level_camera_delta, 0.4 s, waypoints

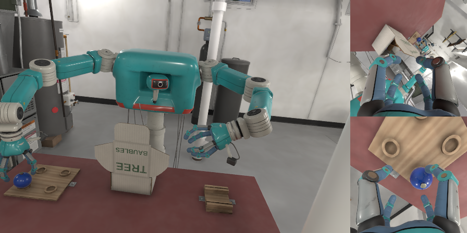R -506 498 647, -1 100 1, -10 1 -100, 88, tips 0 -51 124, 51 0 123, 0 50 123, -51 0 123. L 81 332 619, -87 49 10, -12 0 -99, 46, tips 0 29 123, 29 0 123, 0 -30 123, -30 0 123. Base. Camera 564, 3 36 93, 100 -9 0

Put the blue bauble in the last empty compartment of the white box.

R500518501500500501501t500500500i500500500m500500500r500500500 L501500500499501500501t500500500i500500500m500499500r500500500 B500500500
